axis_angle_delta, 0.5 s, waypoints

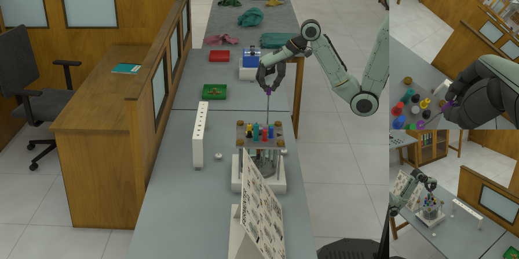R 500 -42 408, 7 1 -100, 100 2 7, 8, tips 20 42 148, 30 70 149, 8 69 150, -13 51 67. Base. Camera 589 1632 1151, 11 -87 -49, -99 -11 -3

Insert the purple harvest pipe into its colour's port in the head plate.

position: 1.1 -0.5 -1.7; rotation: 0.99 -0.16 0.01 0.9; gripper: 0.0; thumb: 0.0 1.2 -0.4; index: -0.1 -0.5 -0.2; middle: 0.0 -0.7 -0.3; ring: 0.0 -0.1 0.1
base: 0.0 0.0 0.0
